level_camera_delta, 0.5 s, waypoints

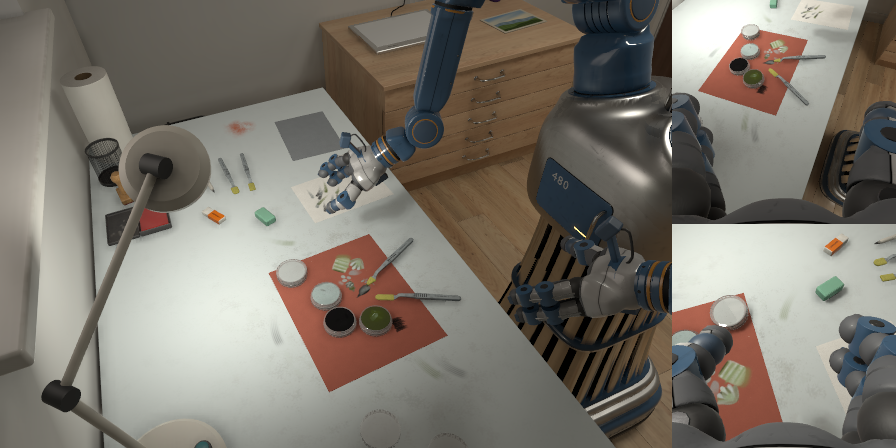R -39 635 768, -81 59 -9, -8 4 100, 77, tips 0 -50 116, 15 49 118, -15 49 118. L 270 535 442, -63 50 59, 68 -1 73, 115, tips 0 72 116, 15 -71 117, -15 -71 117. Camera 1557, -4 69 72, 100 5 0

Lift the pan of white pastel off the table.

R433562385522506510502t500499500i500501500m500501500 L500500500500500500500
